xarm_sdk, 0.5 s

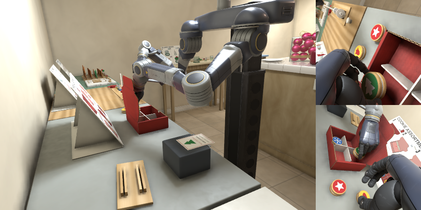R 341 -338 178, 12 18 -98, 55 81 22, 24, tips 15 27 124, 23 66 126, 6 66 126, -10 41 66, -21 39 59. L 459 -134 80, 34 -5 -94, 29 95 5, 32, tips 15 -14 124, 15 -77 125, 6 -45 63, -10 -42 56, -22 -42 51. Base. Camera 715 831 397, -35 -89 -30, -92 38 -6
right.set_servo_cartesian([341.4, -337.8, 178.5, 167.2, -0.1, 145.7])
right.set_gripper_position(212)
right.move_thumb(14.9, 27.4, 124.1)
right.move_index(23.4, 66.4, 125.6)
right.move_middle(6.1, 66.3, 125.6)
right.move_ring(-10.1, 40.5, 65.9)
right.move_little(-21.3, 39.5, 59.0)
left.set_servo_cartesian([458.9, -134.0, 80.3, 176.8, 20.1, 161.8])
left.set_gripper_position(285)
left.move_thumb(14.8, -13.8, 124.2)
left.move_index(14.8, -77.3, 125.3)
left.move_middle(6.2, -44.7, 62.7)
left.move_ring(-10.0, -42.1, 56.0)
left.move_little(-22.1, -42.1, 50.6)
base.move(0.0, 0.0, 0.0)

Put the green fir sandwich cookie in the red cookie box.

right.set_servo_cartesian([341.5, -337.9, 178.4, 167.3, -0.1, 145.7])
right.set_gripper_position(213)
right.move_thumb(15.0, 26.8, 124.3)
right.move_middle(6.1, 66.2, 125.7)
right.move_ring(-10.2, 40.2, 65.4)
right.move_little(-21.0, 39.5, 59.1)
left.set_servo_cartesian([462.1, -132.3, 44.2, 176.8, 20.0, 161.4])
left.set_gripper_position(151)
left.move_thumb(15.1, -27.3, 122.7)
left.move_index(16.1, -64.0, 123.4)
left.move_middle(6.2, -44.7, 62.6)
left.move_ring(-10.5, -41.5, 56.7)
left.move_little(-21.5, -41.3, 51.2)
